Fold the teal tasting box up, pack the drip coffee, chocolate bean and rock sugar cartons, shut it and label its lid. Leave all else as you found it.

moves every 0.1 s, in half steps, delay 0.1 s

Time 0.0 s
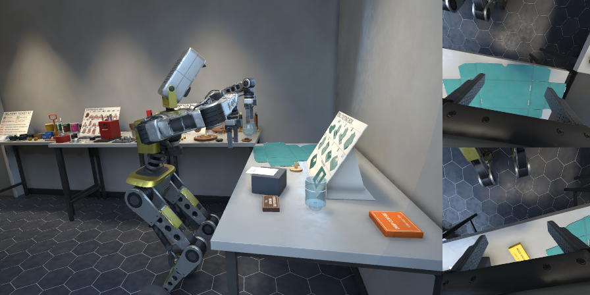C513 R510570560500600499528500596110e491524491 L541553648500600500527500596110e485520688

hold
R500494500 L500494500
R500482500e500482500 L500482500e500482500
R500466500e500464500 L500464500e500464500
R500454500e500454500 L500452500e500454500
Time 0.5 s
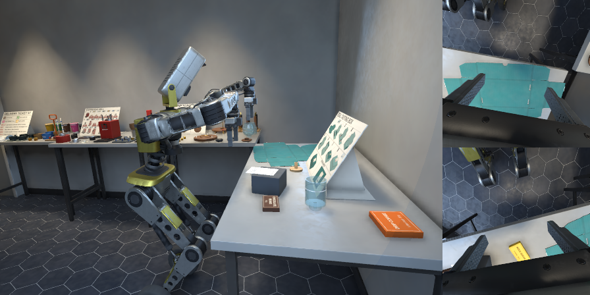C513 R510567559500600499528500596110e491522491 L541550648500600500527500596110e485518688

R500448500e499452502 L500448500e501452498
R500452500e500456500 L500454500e501456498
R500458500e500460500 L500460500e500460500
R500464500e500462500 L500464500e499462502
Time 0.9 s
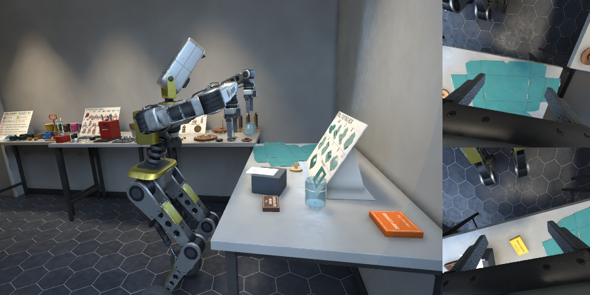C513 R510556559500600499528500596110e491512491 L541539648500600500527500596110e485508687

R500474500e501468498 L500474500e499468502
hold
hold
hold
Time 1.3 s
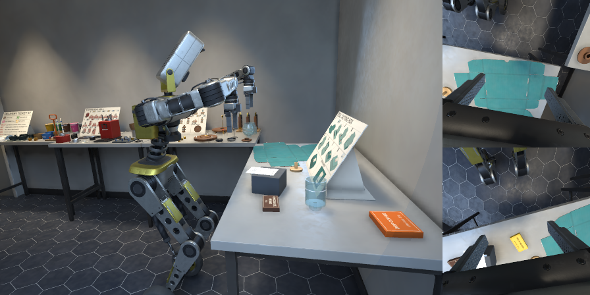C513 R510552559500600499528500596110e491506491 L541535648500600500527500596110e485502688

hold
hold
hold
R498500503502502501500
R493500508505506503500
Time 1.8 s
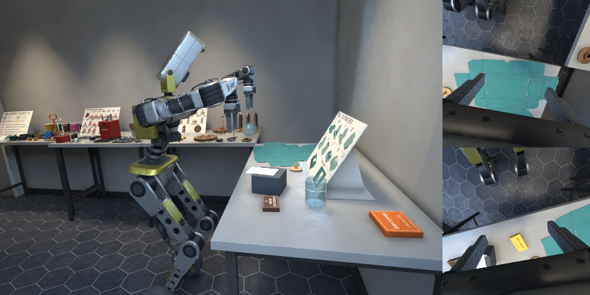C513 R510552559500600499528500596110e491506491 L541535648500600500527500596110e485502688

R488500512510510506500e497496493
R483498517515514509500e495494490
R477494523518520513500e494496487
R474492528522526518500e491494483
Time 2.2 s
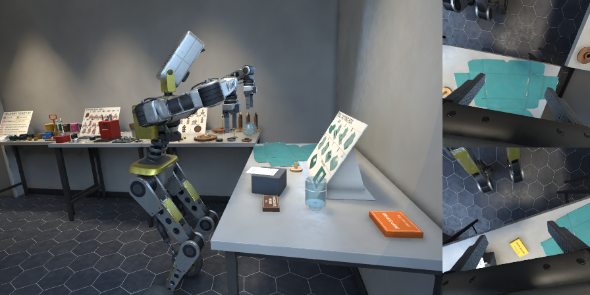C513 R508552562496600507534495594110e490506489 L541535648500600500527500596110e485502688

R471488534526532523500e491496480
R465480539530538527500e489498479
R464470544532544533500e487498476
R465460547533548538500e485494475
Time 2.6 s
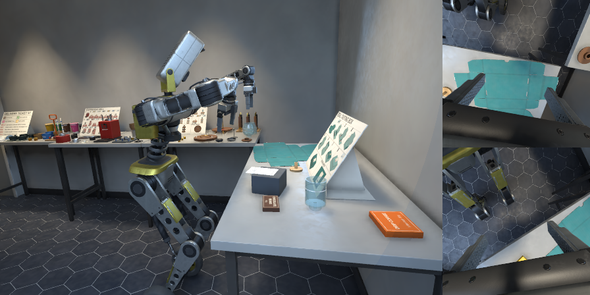C513 R501549569484595528557486581110e488505486 L541535648500600500527500596110e485502688

R466450549535554547500e484496472
R473438549537560555500e480498467
R483426548536564564500e479498469
R495414544537566571500e477498468
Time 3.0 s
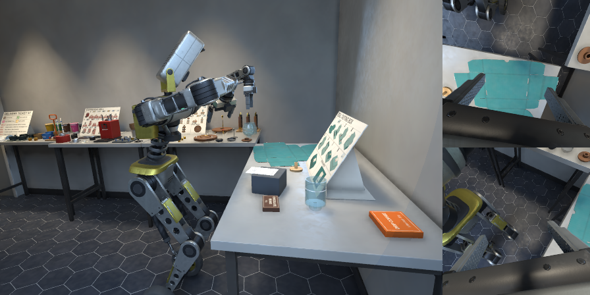C513 R494538580472575560588495547110e485504480 L541535648500600500527500596110e485502688

R509406536537568578500e475498464
R526402523538570588500e472498465
R546400509540572596500e470502464
R566404495541570604500e471502466
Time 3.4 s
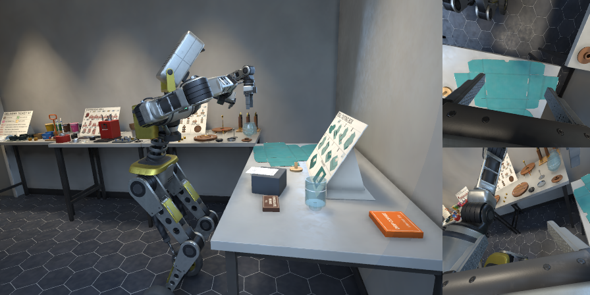C513 R495518588478538590589545503110e479502472 L541535648500600500527500596110e485502688

R582416477543568607500e468500467
R594432456545568611500
R604452436549568616500
R605476418552568615500
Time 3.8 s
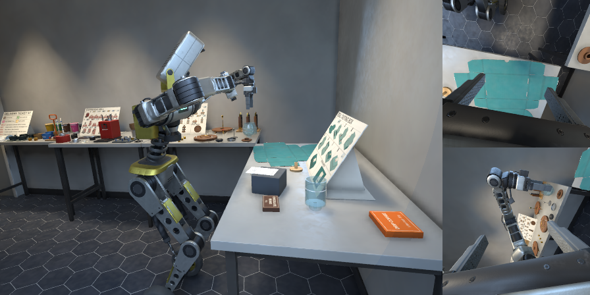C513 R512500584514503599524597493110e472502465 L541535648500600500527500596110e485502688

R601502402554568612500
R589526390555568607500
R573546383553568599500
R550558381545566588500
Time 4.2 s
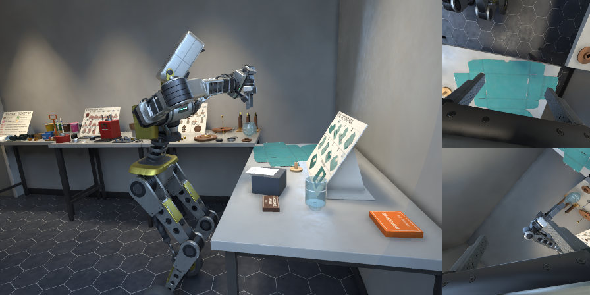C513 R534499563562501578449577540110e464503458 L541535648500600500527500596110e485502688

R528566384537564578500
R506572389530562571500
R486578396523558567500
R464578404518554564500e472506485
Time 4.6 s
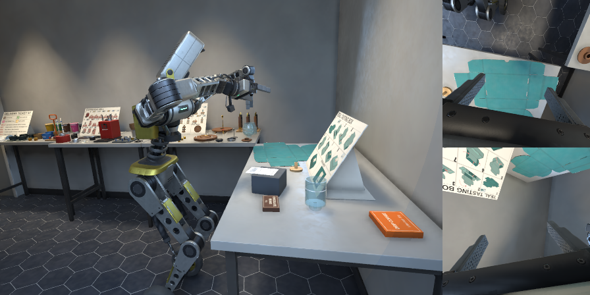C513 R541513538584530545448523582110e456503453 L541535648500600500527500596110e485502688

R446576414512550561500e474510485
R433572425509546559500
R424564436507542555500
R419556444506536552500
